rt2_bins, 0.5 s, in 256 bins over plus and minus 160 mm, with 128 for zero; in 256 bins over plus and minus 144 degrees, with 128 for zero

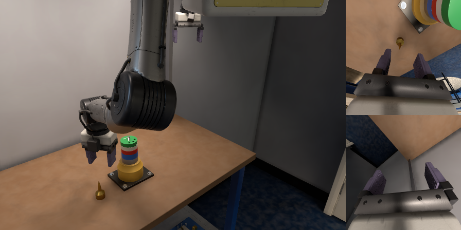R 459 18 438, 0 0 -100, 0 100 0, 94. L 97 391 140, 0 -1 -100, -44 -90 1, 55. Base. Camera -655 354 647, 87 -22 -43, -24 -97 2

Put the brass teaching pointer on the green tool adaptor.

0 128 128 128 128 128 128 0 116 142 85 128 128 136 105 128 128 128
